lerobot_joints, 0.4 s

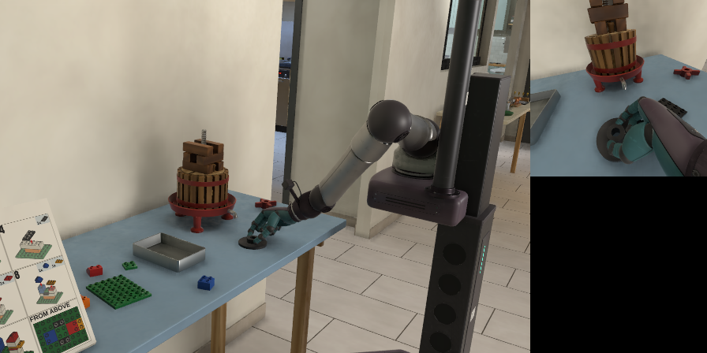R joints -94 75 -42 123 22 -32 112, 416 302 20, 34 59 -73, 87 -50 0, 18, tips 16 23 124, 15 68 125, 7 44 71, -10 40 62, -21 39 57. Torso joints 675. Base. Camera -402 1540 620, 52 -81 -27, -83 -55 5
{"j1.pos": -94.3, "j2.pos": 75.0, "j3.pos": -42.2, "j4.pos": 122.8, "j5.pos": 22.2, "j6.pos": -32.4, "j7.pos": 112.0, "grip.pos": 18, "thumb_x.pos": 16.0, "thumb_y.pos": 23.3, "thumb_z.pos": 124.2, "index_x.pos": 15.1, "index_y.pos": 68.0, "index_z.pos": 125.2, "middle_x.pos": 6.6, "middle_y.pos": 43.6, "middle_z.pos": 70.9, "ring_x.pos": -9.8, "ring_y.pos": 40.3, "ring_z.pos": 62.4, "little_x.pos": -20.7, "little_y.pos": 38.8, "little_z.pos": 56.7, "t1.pos": 675.4, "forward.pos": 0.0, "left.pos": 0.0, "turn_left.pos": 0.0}

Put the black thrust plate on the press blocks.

{"j1.pos": -94.3, "j2.pos": 72.2, "j3.pos": -43.1, "j4.pos": 124.1, "j5.pos": 20.7, "j6.pos": -31.6, "j7.pos": 111.2, "grip.pos": 3, "thumb_x.pos": 16.4, "thumb_y.pos": 39.4, "thumb_z.pos": 120.3, "index_x.pos": 17.4, "index_y.pos": 52.0, "index_z.pos": 120.8, "middle_x.pos": 6.6, "middle_y.pos": 43.6, "middle_z.pos": 65.9, "ring_x.pos": -9.8, "ring_y.pos": 40.2, "ring_z.pos": 58.4, "little_x.pos": -20.5, "little_y.pos": 38.9, "little_z.pos": 53.0, "t1.pos": 675.4, "forward.pos": 0.0, "left.pos": 0.1, "turn_left.pos": 0.0}
